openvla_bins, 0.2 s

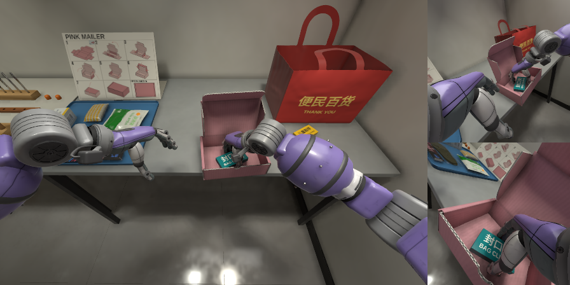R 67 53 598, 0 67 75, -44 -67 60, 64, tips 15 7 125, 21 86 125, 4 86 125, -13 87 122. L -136 46 432, 35 67 66, -40 74 -53, 85, tips 15 3 124, 21 -97 126, 4 -97 125, -13 -97 122. Base. Head 0 49. Camera 1265, 0 -66 -75

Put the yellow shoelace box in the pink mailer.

132 110 98 128 128 128 198 128 126 128 128 130 128 128 130 128 128 130 128 128 128 128 128 128 128 226 128 128 128 128 128 128 128 128 128 128 128 128 128 128 128 128 128
